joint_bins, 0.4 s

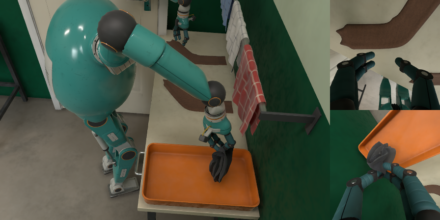R joints 32 142 -65 115 -50 36 40, 250 -607 1012, 24 -13 -96, -48 85 -23, 0, tips 0 -14 145, 12 3 146, -12 1 147. L joints 81 54 -74 96 -94 82 -25, 480 171 891, 0 -1 -100, 10 -99 1, 45, tips 0 32 146, 12 -31 147, -12 -31 147. Torso joints 481. Base. Camera -163 -1037 1760, 30 62 -72, 92 -39 4

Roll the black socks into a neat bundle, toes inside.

136 123 122 129 111 110 96 0 128 128 128 128 128 128 128 128 128 128 128 128 128 128 128 128 92 128 128 128 128 128 128 128 128 128 128 128 128 128
